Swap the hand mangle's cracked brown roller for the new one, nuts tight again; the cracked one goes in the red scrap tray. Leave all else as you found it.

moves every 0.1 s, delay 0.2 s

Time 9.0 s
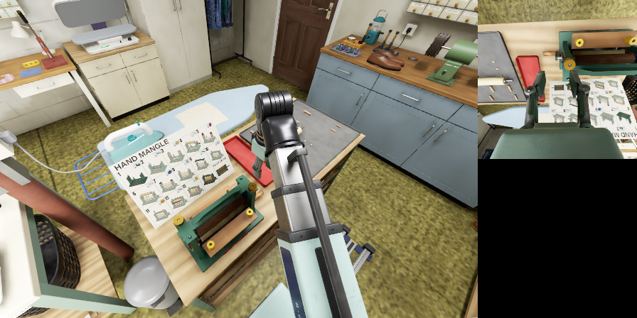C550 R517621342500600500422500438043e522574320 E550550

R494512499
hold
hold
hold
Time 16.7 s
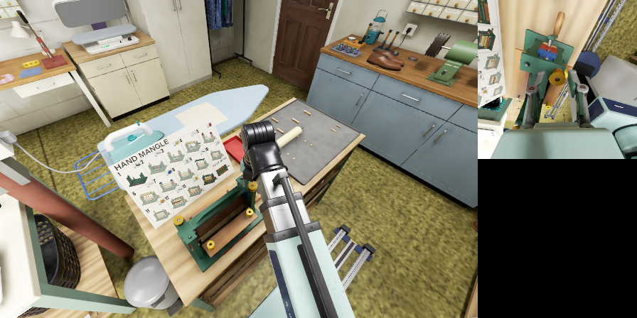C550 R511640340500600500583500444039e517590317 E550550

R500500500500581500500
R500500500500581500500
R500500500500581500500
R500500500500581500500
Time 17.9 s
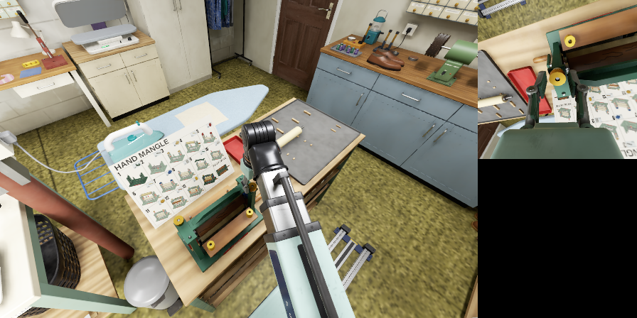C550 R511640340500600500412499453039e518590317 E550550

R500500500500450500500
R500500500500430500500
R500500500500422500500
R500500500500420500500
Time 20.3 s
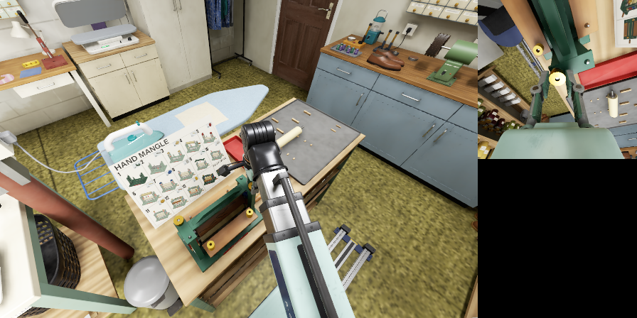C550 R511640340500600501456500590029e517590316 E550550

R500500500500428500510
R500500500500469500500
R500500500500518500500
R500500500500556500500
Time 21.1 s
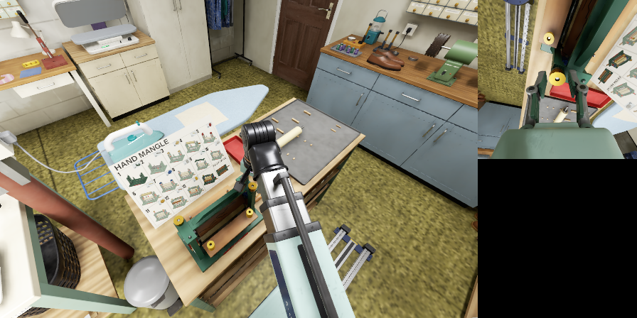C550 R511639340500600500417500555039e518590316 E550550

R500500500500581500500
R500500500500581500500
R500500500500581500500
R500500500500581500500
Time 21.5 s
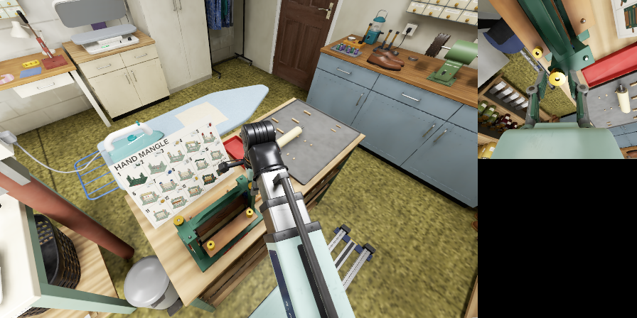C550 R511639340500600500480500598039e517590316 E550550

R500500500500581500500
R500500500500580500500
R500500500500580500500
R500500500500581500500
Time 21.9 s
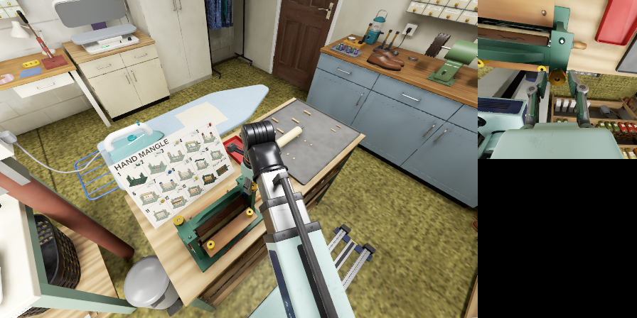C550 R511639340500600500573500569039e517590316 E550550

R500500500500581500500
R500500500500581500500
R500500500500581500500
R500500500500581500500
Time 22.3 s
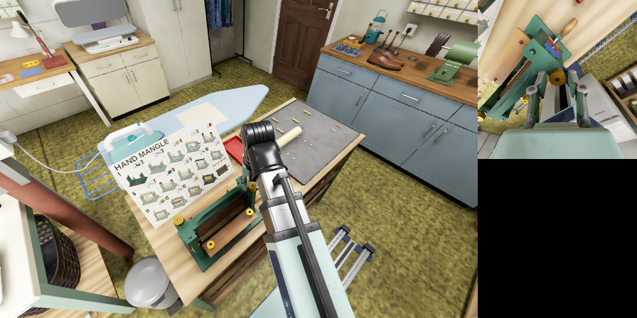C550 R511639340500600500599500486039e517590317 E550550

R500500500500581500500
R500500500501580500500
R500500500501580500500
R500500500501581500500
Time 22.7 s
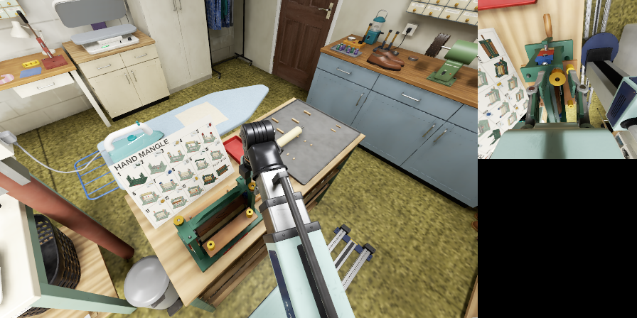C550 R511639340500600500560500420039e517590317 E550550

R500500500500581500500
R500500500500581500500
R500500500500577500500
R500500500500556500500
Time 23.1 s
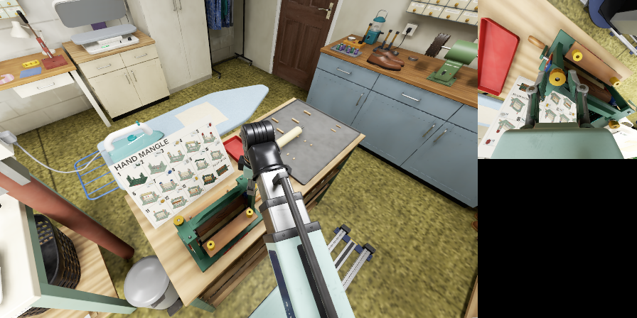C550 R511639340500600500464500407039e517590317 E550550

hold
R500500500500512500500
hold
hold
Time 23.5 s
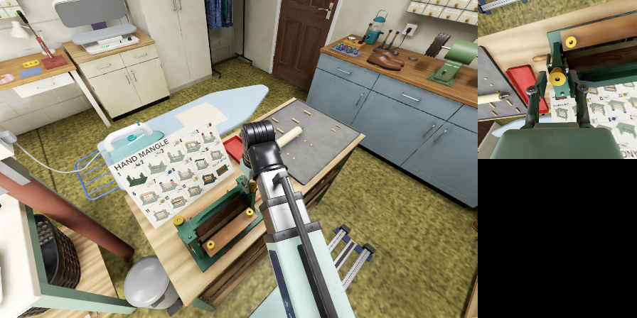C550 R511639340500600500413500451039e517590317 E550550

hold
R500500500500475500482
R500500500500450500500
R500500500500429500500
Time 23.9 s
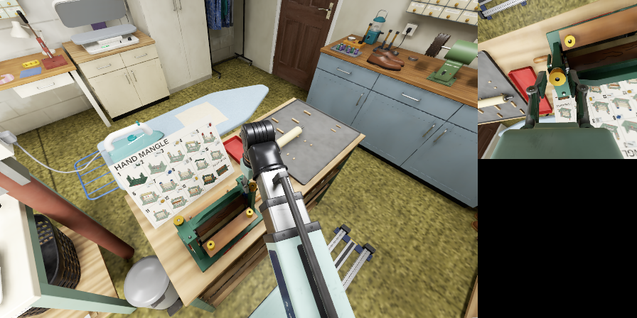C550 R511639340500600500411500454039e517590317 E550550

R500500500500422500500
R500500500500420500500
R500500500500419500500
R500500500500419500500
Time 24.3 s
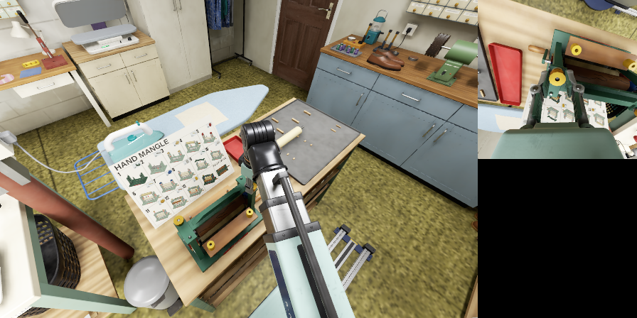C550 R511639340500600500456500410029e517590317 E550550

R500500500500419500500
R500500500499419500490
R500500500499419500500
R500500500499419500500
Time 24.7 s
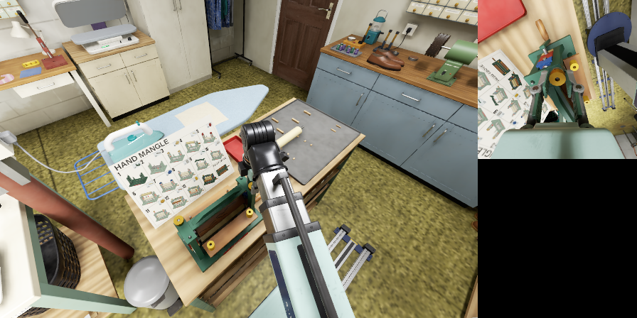C550 R511639340500600500543500410029e517590316 E550550

R500500500500419500500
R500500500500419500500
R500500500500419500500
R500500500500419500500
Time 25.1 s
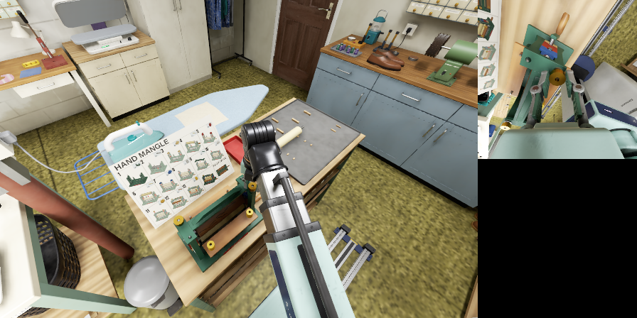C550 R511639340500600500594500467029e517590316 E550550

R500500500500419500500
R500500500500419500500
R500500500500419500500
R500500500500419500500
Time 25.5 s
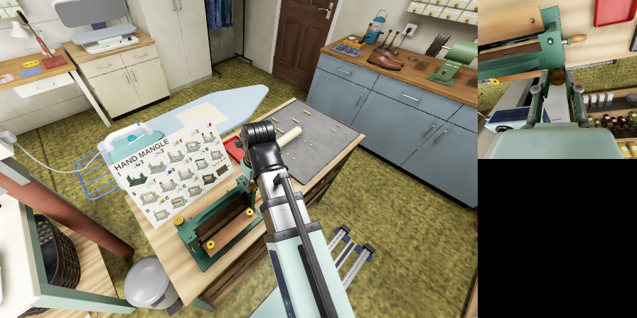C550 R511639340500600500578500562029e518590316 E550550

R500500500500419500500
R500500500500420500500
R500500500500420500500
R500500500500419500500
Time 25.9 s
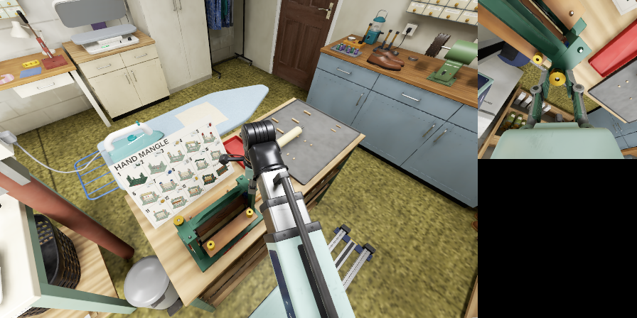C550 R511639340500600500500500600029e518590317 E550550

R500500500500419500500
R500500500500419500500
R500500500500427500510
R500500500500469500500
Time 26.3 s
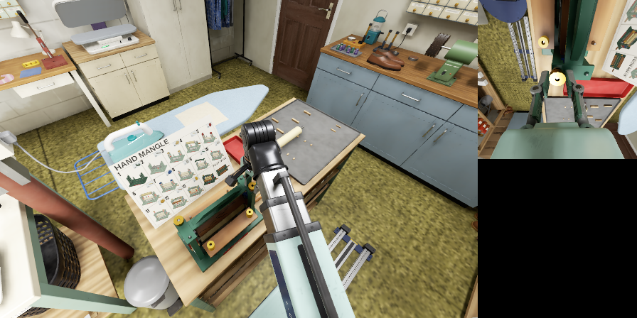C550 R511639340500600500422500562029e517590317 E550550

R500500500500517500500
R500500500500556500500
R500500500500574500500
R500500500500579500500
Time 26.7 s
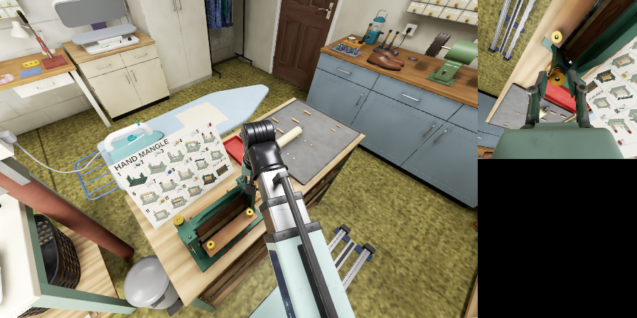C550 R511639340500600500402500519039e517590317 E550550

R500500500500581500500
R500500500500581500500
R500500500500581500500
R500500500500581500500
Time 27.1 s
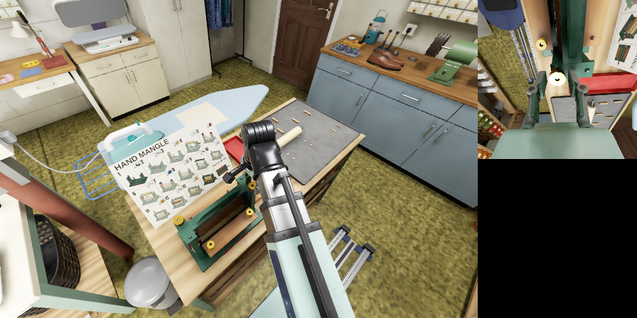C550 R511639340500600500439500579039e517590317 E550550

R500500500500581500500
R500500500500581500500
R500500500500580500500
R500500500500580500500
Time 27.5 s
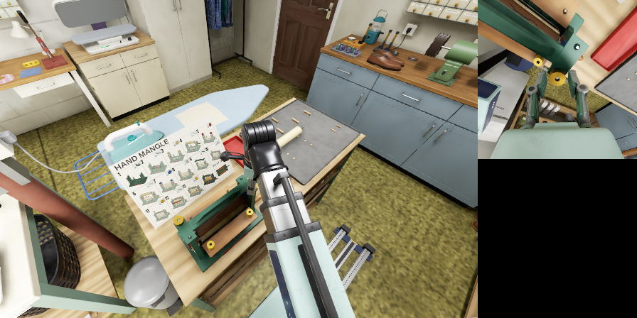C550 R511639340500600500535500594039e518590316 E550550

R500500500500581500500
R500500500500581500500
R500500500500581500500
R500500500500581500500
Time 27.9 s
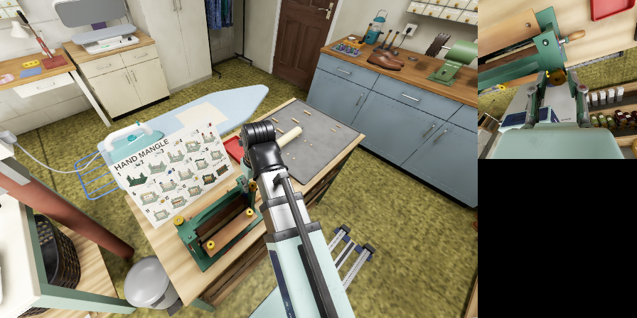C550 R511639340500600500591500541039e517590316 E550550

R500500500500581500500
R500500500500581500500
R500500500500581500500
R500500500500580500500
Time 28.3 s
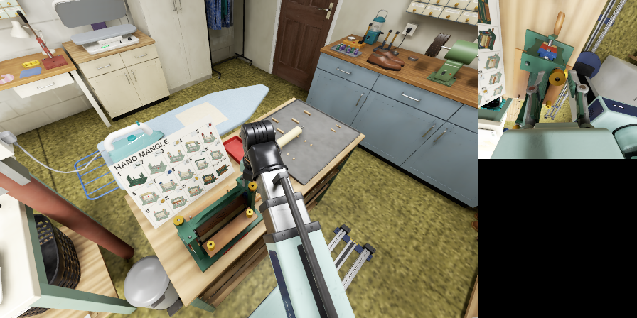C550 R511639340500600500583500444039e517590316 E550550

R500500500500580500500
R500500500500580500500
R500500500500581500500
R500500500501581500500
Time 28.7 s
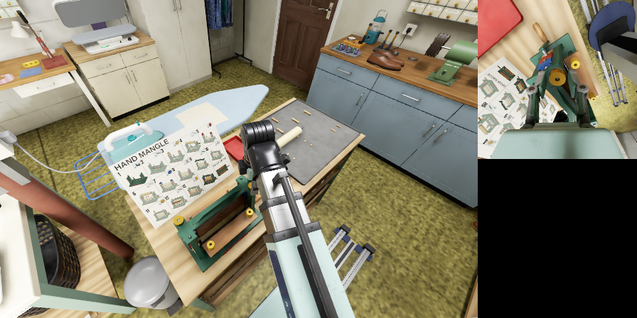C550 R511639340500600500509500400039e517590317 E550550

R500500500501577500500
R500500500501556500500
R500500500500532500500
hold
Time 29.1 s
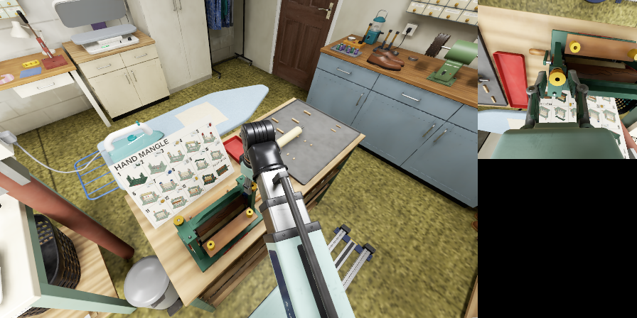C550 R511639340500600500428500431039e517590317 E550550

hold
hold
hold
R500500500500475500482
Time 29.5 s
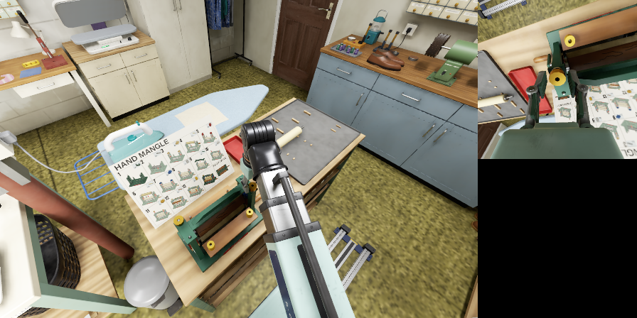C550 R511639340500600500411500454039e517590317 E550550

R500500500500450500500
R500500500500429500500
R500500500500422500500
R500500500500420500500
